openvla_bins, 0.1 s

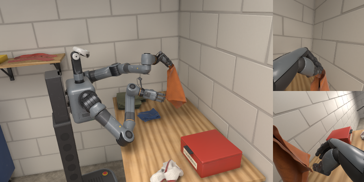R 180 30 1508, 78 14 61, 56 27 -78, 24, tips 17 26 123, 25 67 124, 6 67 124, -14 67 121. L 238 -193 1491, 81 47 36, -6 67 -74, 0, tips 14 -42 124, 23 -45 123, 6 -53 126, -13 -48 121. Base. Camera 844, -6 -93 -37

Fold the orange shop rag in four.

131 131 128 129 124 124 64 128 128 128 128 128 128 128 128 128 128 128 128 128 128 128 128 128 128 0 128 128 128 128 128 128 128 128 128 128 128 128 128 128 128
